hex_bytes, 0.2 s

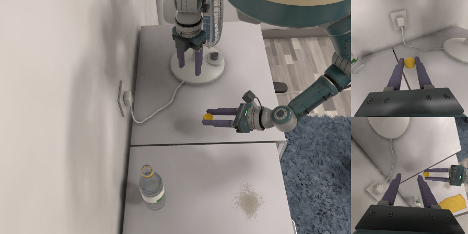R 2 702 671, 0 100 0, 81 0 -59, 46. L 55 836 587, -85 41 34, 38 0 93, 30. Camera 1813, -5 82 58, 100 6 0

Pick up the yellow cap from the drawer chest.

8008008008008008006CC98991B9137227F5858FFF
